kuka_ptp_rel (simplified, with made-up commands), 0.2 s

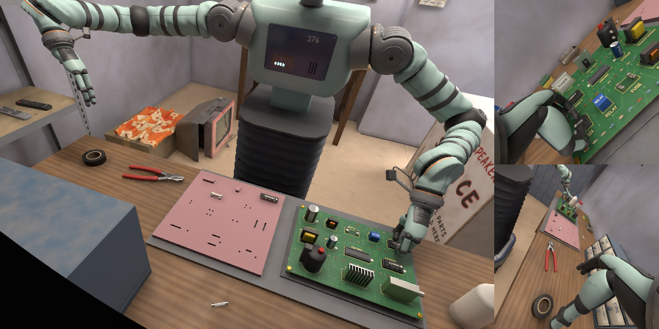R joints 3 80 18 88 144 -102 -31, 399 -500 202, -1 0 -100, 51 86 0, 81, tips 13 -10 103, 18 89 104, 3 90 105. L joints 1 63 -9 119 57 -66 55, 423 360 35, 0 -6 -100, -100 0 0, 6, tips 15 -25 90, 15 -49 92, 5 -38 54. Torso joints 222. Camera 888 86 525, -76 -18 -62, -32 94 11

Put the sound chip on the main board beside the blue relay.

L: GRIP(0.0)
